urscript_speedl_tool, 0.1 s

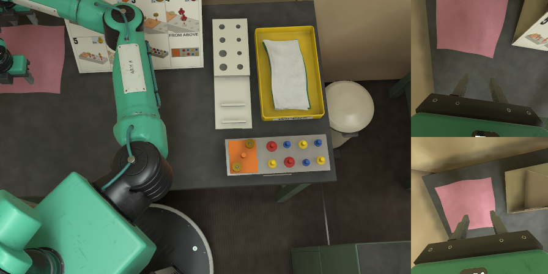R -550 1193 684, 0 100 0, 100 0 4, 50. L -541 1192 491, 0 100 -1, 100 0 2, 50. Base. Camera 2221, 0 97 26, 100 0 0

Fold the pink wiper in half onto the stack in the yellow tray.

speedl(in_tool([0.000, 0.000, 0.000, 0.00, 0.00, 0.00]), a=5) # right
rq_move(138) # right
speedl(in_tool([0.000, 0.000, 0.000, 0.00, 0.00, 0.00]), a=5) # left
rq_move(140) # left
set_base([0.161, -0.119, 0.04])
